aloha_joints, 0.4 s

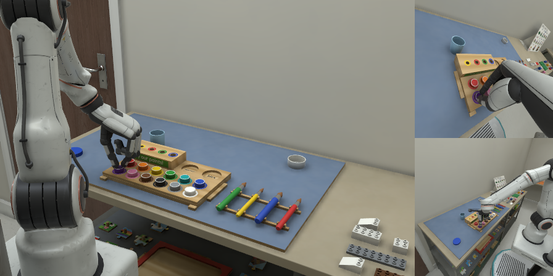R joints -32 7 124 -58 63 95, 497 148 60, -5 8 -100, 58 -81 -9, 0, tips 21 53 176, 23 78 177, 9 62 102, -14 57 91, -30 56 82. Torso joints 493. Base. Camera -509 -579 677, 84 37 -41, 41 -91 1
[-0.562, 0.124, 2.158, -1.004, 1.108, 1.659, 0.00, 0.021, 0.053, 0.176, 0.023, 0.078, 0.177, 0.009, 0.062, 0.102, -0.014, 0.057, 0.091, -0.030, 0.056, 0.082, 0.493, 0.000, 0.000, 0.000]

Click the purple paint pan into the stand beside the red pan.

[-0.568, 0.063, 2.124, -0.996, 1.211, 1.554, 0.05, 0.021, 0.046, 0.177, 0.022, 0.087, 0.178, 0.009, 0.062, 0.106, -0.014, 0.057, 0.093, -0.030, 0.056, 0.084, 0.493, 0.000, 0.000, 0.000]
